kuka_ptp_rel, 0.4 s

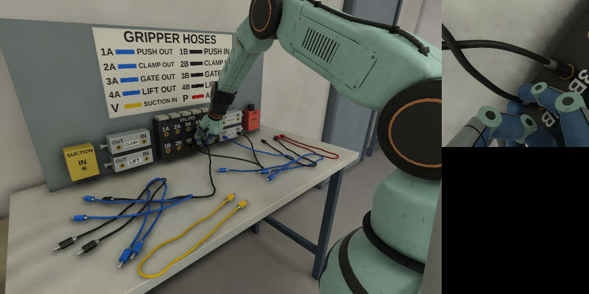R joints 12 51 75 20 21 -29, 692 -127 58, 45 1 -89, 89 0 45, 18, tips 0 28 102, 11 5 146, -9 5 145. Torso joints 281. Base. Camera -57 398 413, 72 -59 -37, -63 -77 -1

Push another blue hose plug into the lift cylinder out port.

PTP_REL {A1 -0.01, A2 0.09, A3 -0.14, A4 -0.10, A5 0.07, A6 0.11}
GRIP(32.8)
SET_thumb({thumb_x 0.0, thumb_y -1.3, thumb_z -2.0})
SET_index({index_x 4.0, index_y 2.9, index_z -0.2})
SET_middle({middle_x -6.0, middle_y 4.6, middle_z 0.4})
SET_base({forward -0.3, left 0.0, turn_left -0.02})
